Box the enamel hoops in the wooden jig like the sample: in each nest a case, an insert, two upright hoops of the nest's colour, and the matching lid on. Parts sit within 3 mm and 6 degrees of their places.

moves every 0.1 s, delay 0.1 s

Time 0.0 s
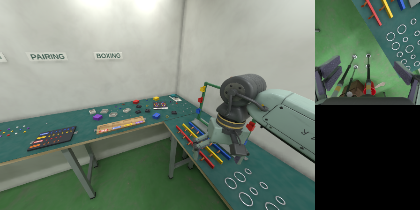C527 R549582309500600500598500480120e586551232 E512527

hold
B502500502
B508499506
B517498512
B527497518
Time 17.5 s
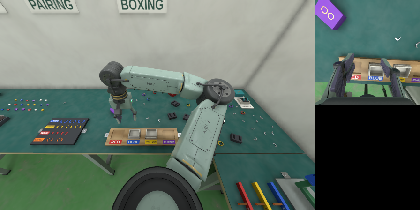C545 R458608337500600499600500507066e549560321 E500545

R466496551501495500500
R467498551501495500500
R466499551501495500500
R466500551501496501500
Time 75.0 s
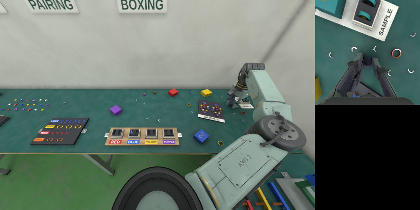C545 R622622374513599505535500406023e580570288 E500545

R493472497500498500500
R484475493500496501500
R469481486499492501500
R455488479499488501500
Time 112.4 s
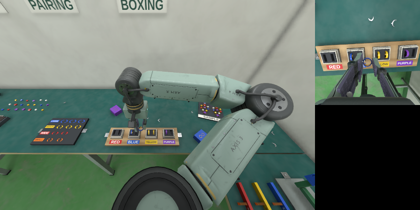C545 R477606318501600503600499495023e567551301 E500545

R465505462497496501500
R474508473497497501500
R484510485498498501500
R493507493
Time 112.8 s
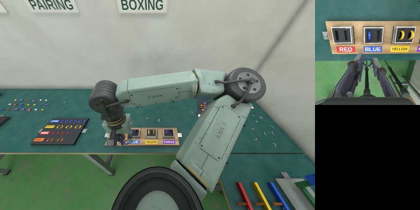C545 R464609304501600501600499500023e555546311 E500545

R498502498
hold
R499500500
R499502500
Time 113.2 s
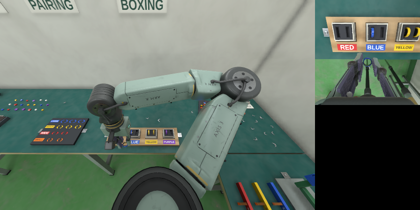C545 R463610303500600500600500500023e553546313 E500545

R500510500
R500518499
R500519499
R500514499
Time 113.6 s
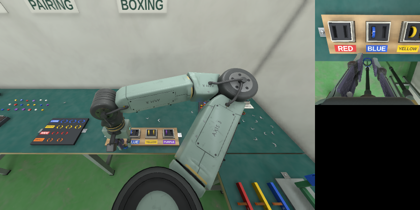C545 R463615302500600500600500501023e553548314 E500545

R500510500
R500507501
R500504503
R500501505
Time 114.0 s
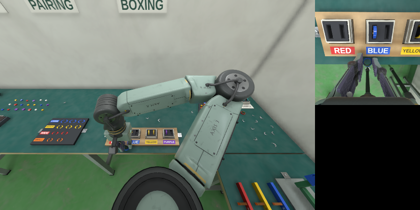C545 R463619303500600500600500501023e552549315 E500545

R500498505
R500496504
R500496505
R500497506
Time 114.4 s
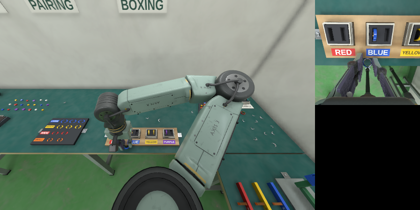C545 R463618304500600499600500501023e553550315 E500545

R500498507
R501500507
R501501507
R501501506
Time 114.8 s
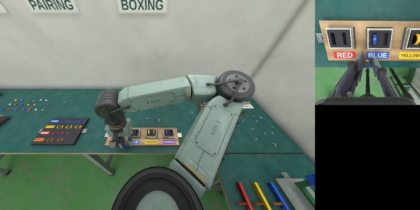C545 R463617307499600500600501501023e553550314 E500545

R500501504
R500499501
R500488500
R501478500501501500500
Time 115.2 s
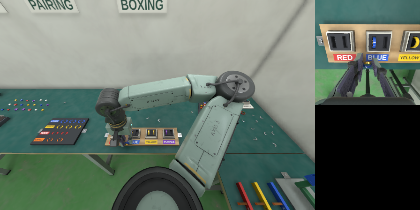C545 R463617308500600500600500500023e553550314 E500545

R502477503501510500500e502500498
R504482505500521500500e505502497
R507488508499530500500e506494491
R509492509500535499500e509497492
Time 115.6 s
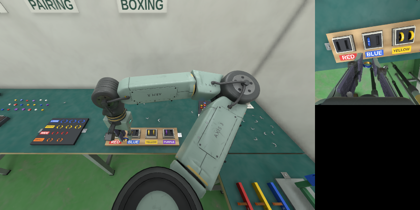C545 R464608309500600500598500481023e554549313 E500545

R510495510500537500500e507504494
R510497510500535500500
R510498510500535500500
R510498510500536500500e508501492
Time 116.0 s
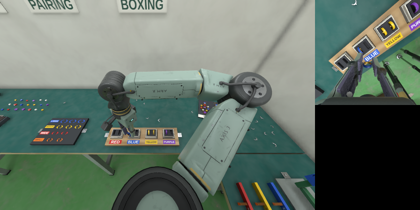C545 R469606314500600500574500433023e558548309 E500545

R509499511500536500500e507505495
R509500511500536500500e507499492
R509501509501535499500e507502495
R508502507501531499500e505505498
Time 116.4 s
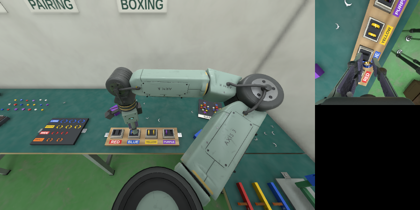C545 R472605318500600500531500405023e562547305 E500545

R505505505500523500500
R503507503500514500500
R501505501
hold
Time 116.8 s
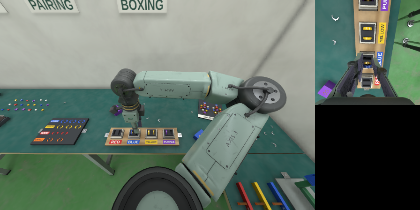C545 R475608320500600500501500400023e563548304 E500545

R500500500500500500500
hold
R500501500
R500509500
R500516501
R500514501
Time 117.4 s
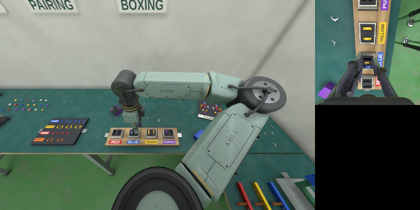C545 R475610320500600500501500400023e563549304 E500545

R500509500
R500506500
R500506500
hold
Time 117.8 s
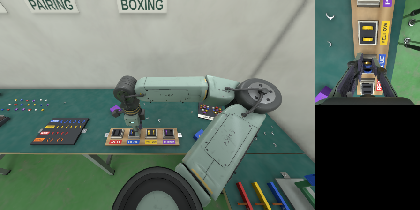C545 R475614320500600500501500400023e563551305 E500545

hold
hold
R500500500500500500509
hold
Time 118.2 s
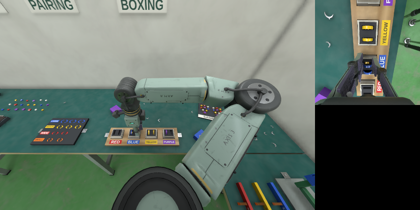C545 R475615320500600500501500400023e563551305 E500545

hold
hold
hold
hold
R500494502500499500500
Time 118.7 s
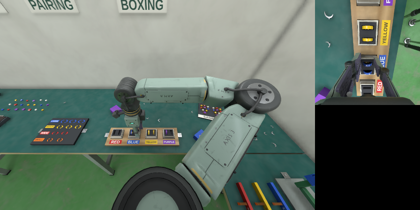C545 R475615320500600500501500400032e563551305 E500545

R500483505500497500500
R500479518500490499505
R500483539500479498500
R499490555500472498500
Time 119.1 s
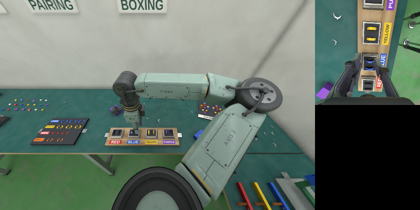C545 R475609324501600500508500400033e563550306 E500545

R499494562501471497500
R499496564502471497500
R499498564502472497500
R500499564502472498500
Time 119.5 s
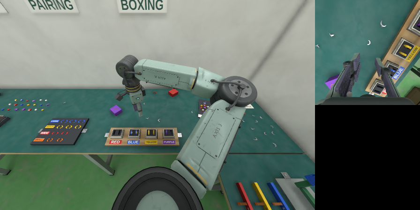C545 R474606349504600502547500412037e555554314 E500545

R500500565503471498500
R499501565504471498500
R499502565504471498500
R499503564504470498500
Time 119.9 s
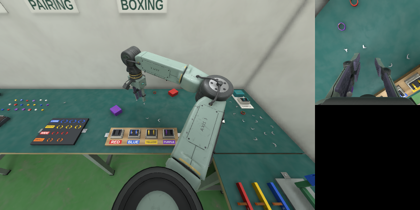C545 R474606376505600506579500438037e545558323 E500545

R499505561504470499500
R499508549504475499500
R500511530504483499500
R499510516503490500500
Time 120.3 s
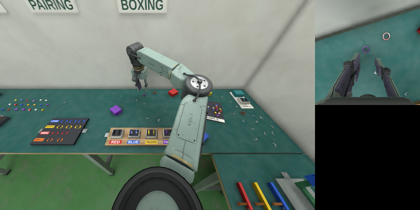C545 R474608400503599511597499475037e534561329 E500545

R500506506
hold
hold
hold
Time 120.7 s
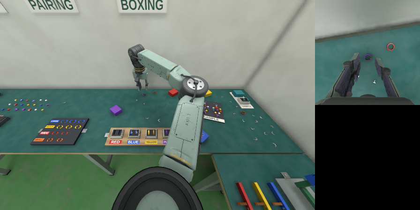C545 R473611404502599513599500483037e532563330 E500545

R500511500
R501523500
R501525500
R500518500
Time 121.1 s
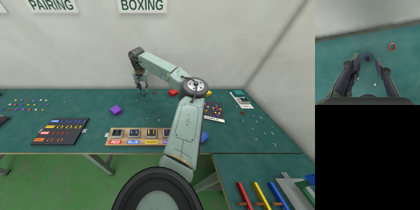C545 R473615404503599514599500483037e533565330 E500545

R500511499
R500507500
R500505500
R500504500500499500484
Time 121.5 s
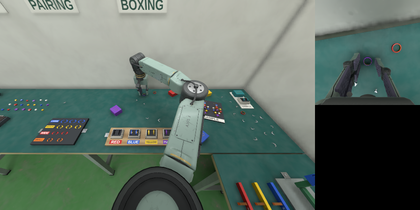C545 R474621404502599514599500483037e534568330 E500545

hold
R500500500500500500500
hold
hold
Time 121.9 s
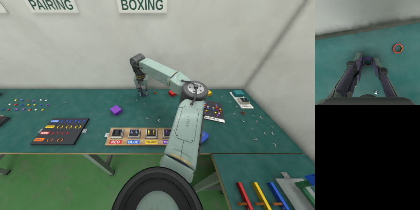C545 R473622404502599514599500484023e534568330 E500545

hold
R500498500
R500487500
R500475499
R499470491
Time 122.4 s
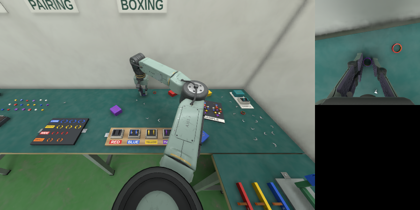C545 R474620404502599514599500484023e534567330 E500545

R498472480499499500500
R496479462498498500500
R494487447497497500500
R493492438497497501500
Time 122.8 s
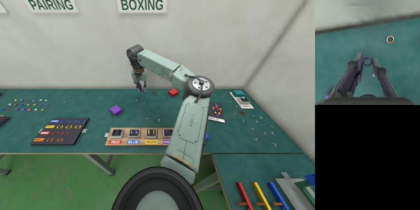C545 R473609395502599513599500485023e538561328 E500545

R493495436497497501500
R493496435497497500500
R493497436496497500500e517501489
R493499437496497500500e515501490
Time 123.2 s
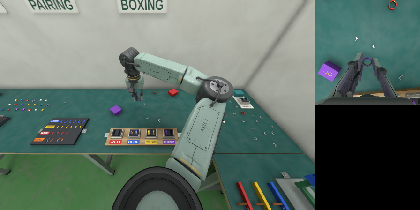C545 R470606369501599510599500490023e548558321 E500545

R493500436496497500500
R493500436496497500500
R493500435496497500500
R493502436496498500500
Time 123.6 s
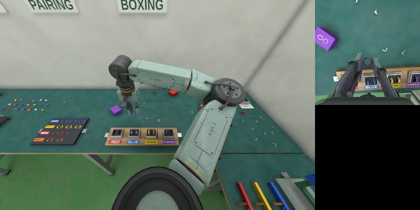C545 R467605342501600507600500494023e554557317 E500545

R493503435496498500500
R493504437496497501500
R494506443497497501500
R495510458497497500500
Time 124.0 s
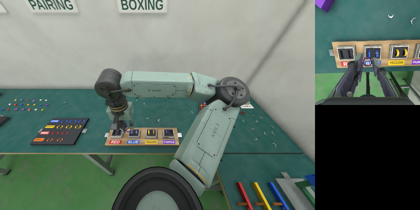C545 R464606315500600503600500498023e554555316 E500545

R496511476
R498508489
hold
hold
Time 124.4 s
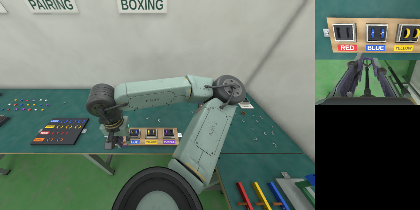C545 R463610303500600501600500501023e552555317 E500545

R500500500
R500502500
R500510499
R500518499
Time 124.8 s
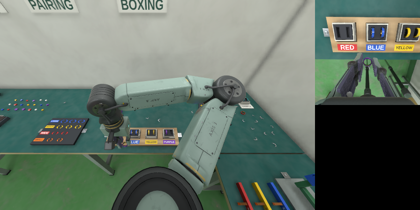C545 R463610303500600500600500501023e552555317 E500545

R500518499
R500514499
R500510500
R500508501
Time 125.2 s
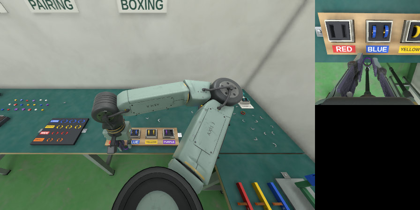C545 R463617302500600500600500501023e552558318 E500545

R500504503
R500501505
R500498505
R500496504
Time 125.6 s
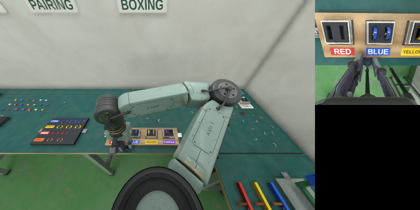C545 R463619303500600500600500501023e552559319 E500545

R500496505
R500497506
R500498507
R500500507500500500500
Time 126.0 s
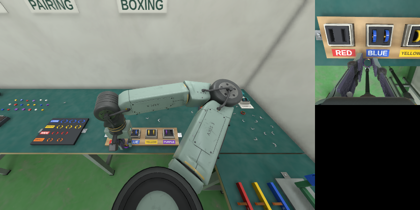C545 R463618305500600500600500501023e552559318 E500545

R500501507
R500501506
R500501504
R500499502
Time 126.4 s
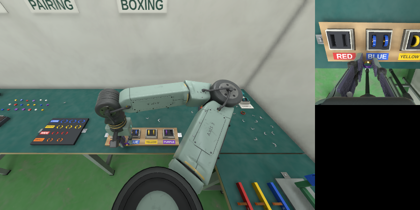C545 R463617308500600500600500501023e553560318 E500545

R500488500
R502478500500502500500
R512476502500511500500
R523481505500521500500
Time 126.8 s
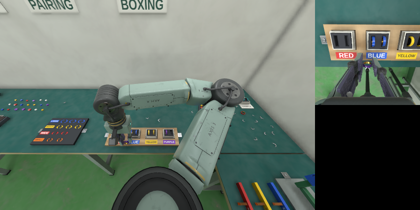C545 R463613308500600500600500500023e553558317 E500545

R535487508500530500500
R542493509500534500500
R546496510500535500500
R547497510500536500500
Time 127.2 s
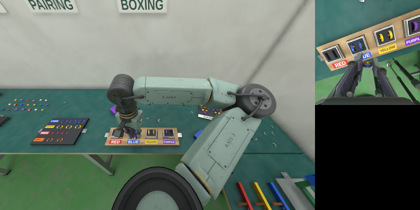C545 R477607311500600500592500461023e567555303 E500545

R549497510500536499500
R548498510500536499500e525497447
R548499511500536499500e520497449
R545500510500535500500e514498454
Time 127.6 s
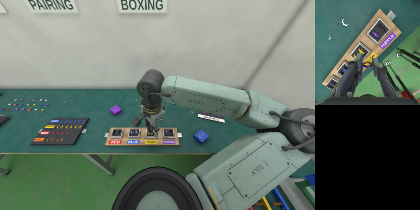C545 R497605316500600500559500419023e580555281 E500545

R543501509500535500500
R537502508500532499500
R524505506500523499500
R512507503500513499500
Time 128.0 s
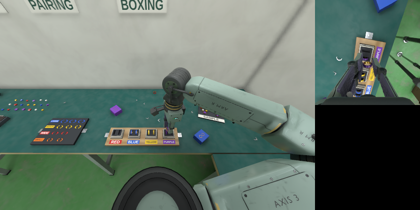C545 R515606319499600500513500401023e585555263 E500545

R504505501500505499500
hold
R500500500
hold
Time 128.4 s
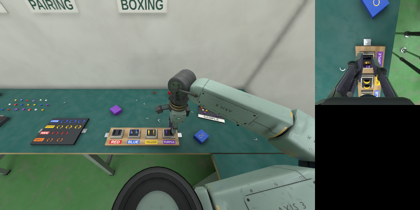C545 R519608320500600500501500400023e586555261 E500545

R500502500
R501509501
R501517502
R500515502
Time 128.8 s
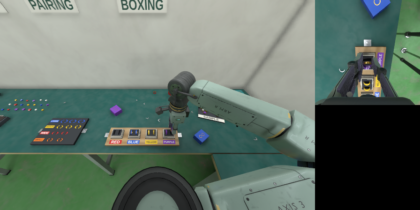C545 R519611321500600500501500400023e586555261 E500545

R500509501
R500505500
R500505500
hold
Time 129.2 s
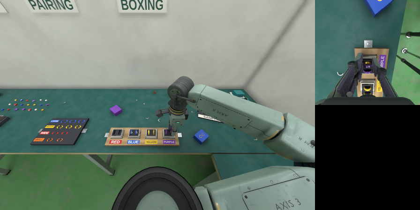C545 R519614321500600500501500400023e586558261 E500545

hold
hold
R500500500500500500509
hold
hold
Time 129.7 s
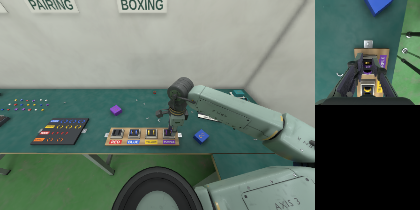C545 R519615321500600500501500400024e587558261 E500545

hold
R500494501
R499484504
R495480516500499499500
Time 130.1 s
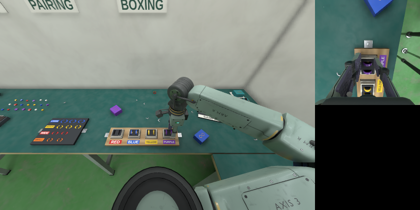C545 R519614321500600500501500400032e586557261 E500545

R490484535500498498500
R486490549500497498505
R485493557500496498500
R484495559501497497500
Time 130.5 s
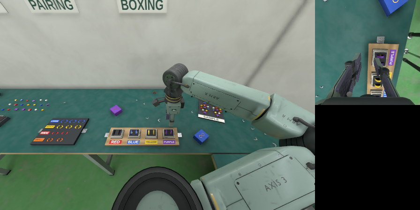C545 R515607334502600500503500400033e582552275 E500545

R484497559501497497500
R483498560501497497500
R484499559501497498500
R484500559502497498500
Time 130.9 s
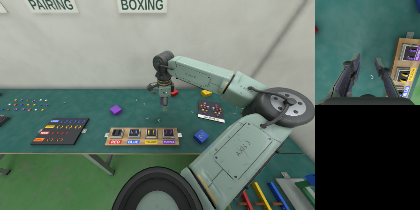C545 R508606359506600499508499400037e570550297 E500545

R484501560502496498500
R483502559502496497500
R483502560502497497500
R485503557502497497500
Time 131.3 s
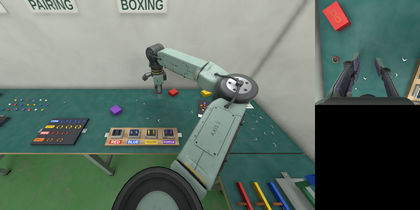C545 R501606384509600500513499401037e553552315 E500545

R486505555502497497500
R488508545502497498500
R492512530501498498500
R497511515
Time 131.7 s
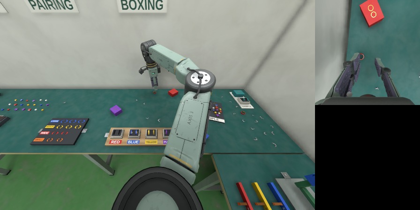C545 R494608406512599501517499401037e533555328 E500545

R499506506502499499500
hold
R501500500
hold
